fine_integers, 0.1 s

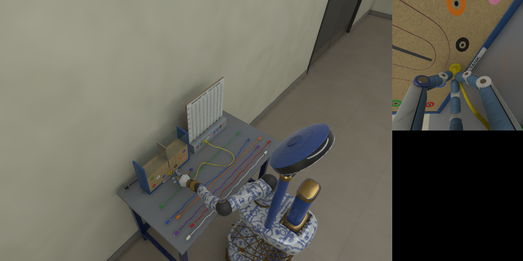R 663 242 58, 96 0 -30, -30 1 -96, 8, tips 0 -20 147, 8 -1 144, -8 -1 145. Base. Camera -269 986 1768, 47 -50 -72, -75 -66 -3
66273,24160,5761,-14228,14289,-10456,824,0,-1951,14694,830,-131,14438,-834,-139,14479,0,0,0

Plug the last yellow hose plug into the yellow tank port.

66406,24129,5767,-14233,14259,-10453,1912,0,-1944,14695,-2170,69,12538,1115,-583,13350,9,-2,-3
